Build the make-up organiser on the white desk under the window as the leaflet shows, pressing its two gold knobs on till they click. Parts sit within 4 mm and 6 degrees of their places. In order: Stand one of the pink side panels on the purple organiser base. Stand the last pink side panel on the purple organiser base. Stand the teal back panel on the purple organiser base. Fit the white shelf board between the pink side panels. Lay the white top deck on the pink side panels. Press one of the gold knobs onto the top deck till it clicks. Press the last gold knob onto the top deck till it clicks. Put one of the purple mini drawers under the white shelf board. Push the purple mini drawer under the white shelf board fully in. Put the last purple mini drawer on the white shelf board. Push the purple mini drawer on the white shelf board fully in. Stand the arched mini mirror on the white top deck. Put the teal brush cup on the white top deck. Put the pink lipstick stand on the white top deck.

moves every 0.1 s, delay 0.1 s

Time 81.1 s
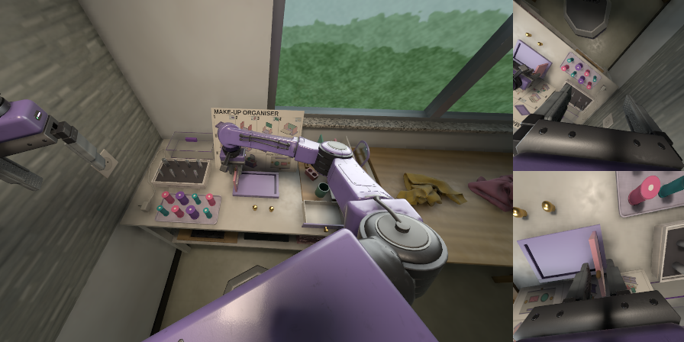C555 R478657359500600500400500507030e557600330 L411570297500600500409500458094e386528218 E474554

R534480509e529493499
R552490515e542493496
R564493520e550492492
R572494522e554491487
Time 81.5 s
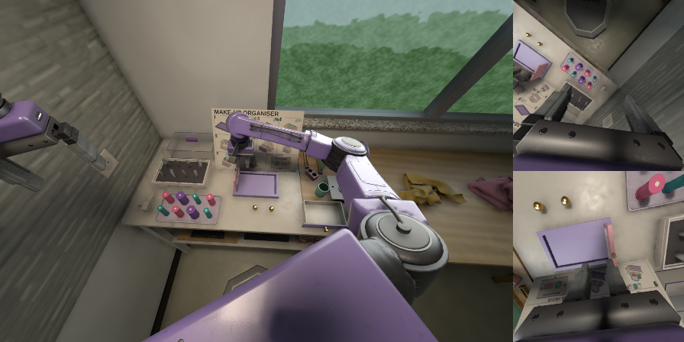C555 R489649363500600500400500507030e566597330 L411571297500600500409500458094e386528218 E474554

R574494523e552490484
R575495522e549489481
R575495522e545486480
R575494522e541487478
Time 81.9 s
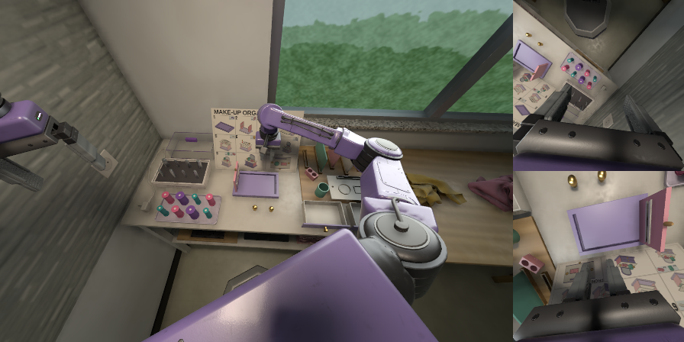C555 R515646370499600500400499507030e585593324 L411570297500600500409500458094e385528218 E474554

R575494523e535487479
R575494523500499499500e531486479
R575494523e526486481
R575494522e523487481
